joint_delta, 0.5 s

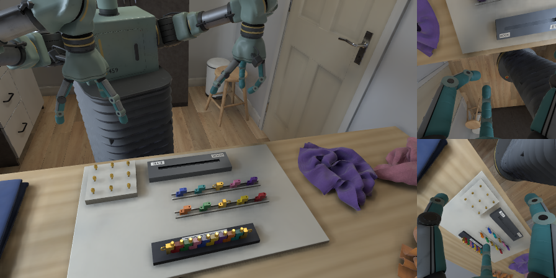R joints 109 40 -77 111 -118 137 114, 410 -190 232, 0 1 -100, 0 100 1, 142, tips 0 -82 147, 71 41 147, -71 41 147. L joints 117 38 -97 90 -112 125 -81, 501 211 234, 0 0 -100, 0 -100 0, 86, tips 0 111 126, 18 -10 147, -18 -10 147. Torso joints 244. Base. Camera 1005 -296 584, -62 48 -62, 57 82 6

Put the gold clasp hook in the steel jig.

R500502501502500500500500 L500499500501500501502501t500501499i500500500m500500500 B569586363
